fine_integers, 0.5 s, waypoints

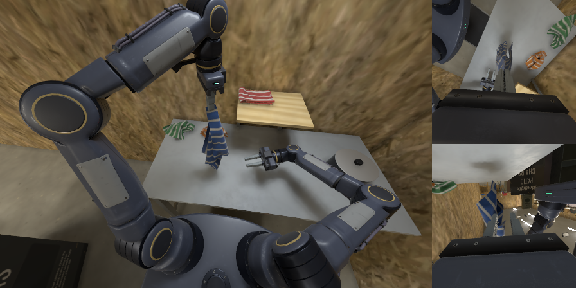R 441 -97 162, -26 95 -17, -97 -26 0, 27. L 433 83 494, 0 0 -100, 89 46 0, 2. Base. Head 8 52. Camera 48 9 791, 61 9 -79, 14 -99 0
44079,-9710,16188,-15405,11849,12994,2704,43269,8250,49449,16364,26763,-22,185,0,0,0,1405,9072

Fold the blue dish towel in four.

44145,-9697,16162,-15399,11861,12985,2704,42901,7996,49249,18669,25216,-19,0,1,-10,1,1379,9065
